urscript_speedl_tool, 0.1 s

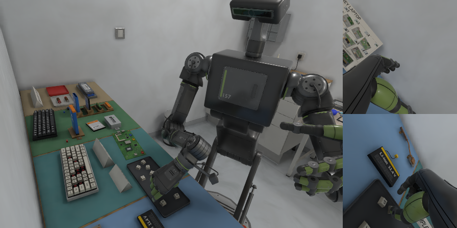R 6 587 506, -26 94 24, -70 -2 -71, 17, tips 15 24 124, 15 70 125, 7 44 75, -10 40 66, -21 39 60. L 231 200 292, -96 17 22, 20 -14 97, 96, tips 15 12 123, 21 -106 124, 4 -106 125, -13 -107 122, -28 -104 102. Base. Camera 633, 4 46 89, 100 -8 0

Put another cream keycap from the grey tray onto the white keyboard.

speedl(in_tool([0.019, -0.017, -0.002, 0.04, 0.03, 0.11]), a=5) # right
rq_move(209) # right
set_thumb([0.000, 0.000, 0.000]) # right
set_index([0.000, 0.000, 0.000]) # right
set_middle([0.000, 0.000, 0.000]) # right
set_ring([0.000, 0.000, 0.000]) # right
set_little([0.000, 0.000, 0.000]) # right
speedl(in_tool([0.000, 0.000, 0.000, 0.00, 0.00, 0.00]), a=5) # left
rq_move(0) # left
set_thumb([0.000, 0.000, 0.000]) # left
set_index([0.000, 0.000, 0.000]) # left
set_middle([0.000, 0.000, 0.000]) # left
set_ring([0.000, 0.000, 0.000]) # left
set_little([0.000, 0.000, 0.000]) # left
set_base([0.000, 0.000, 0.00])
